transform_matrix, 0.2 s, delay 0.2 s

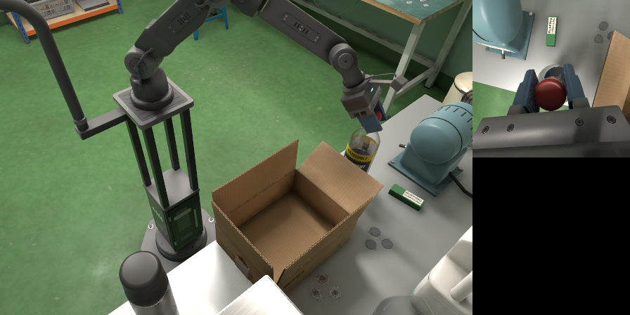R 564 320 1024, 59 23 -78, 36 -93 0, 34. Camera 867 -368 1621, -52 43 -74, 63 78 0
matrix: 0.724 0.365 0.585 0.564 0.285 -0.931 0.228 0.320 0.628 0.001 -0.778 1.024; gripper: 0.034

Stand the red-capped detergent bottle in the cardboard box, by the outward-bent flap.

matrix: 0.726 0.365 0.583 0.564 0.285 -0.931 0.227 0.320 0.626 0.001 -0.780 1.041; gripper: 0.024
